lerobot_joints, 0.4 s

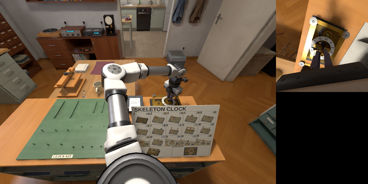R joints -19 100 102 92 80 77 -15, 735 -238 111, 1 -1 -100, -83 -55 0, 13. Torso joints 669. Base. Camera 249 -2 663, 70 -2 -71, -3 -100 0
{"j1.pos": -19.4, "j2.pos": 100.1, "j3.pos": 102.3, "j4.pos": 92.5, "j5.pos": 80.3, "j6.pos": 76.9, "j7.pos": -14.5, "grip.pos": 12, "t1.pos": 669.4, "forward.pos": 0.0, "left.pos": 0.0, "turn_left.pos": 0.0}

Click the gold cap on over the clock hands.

{"j1.pos": -19.4, "j2.pos": 100.0, "j3.pos": 102.5, "j4.pos": 92.5, "j5.pos": 80.4, "j6.pos": 76.8, "j7.pos": -14.4, "grip.pos": 0, "t1.pos": 668.5, "forward.pos": 0.0, "left.pos": -0.1, "turn_left.pos": 0.0}
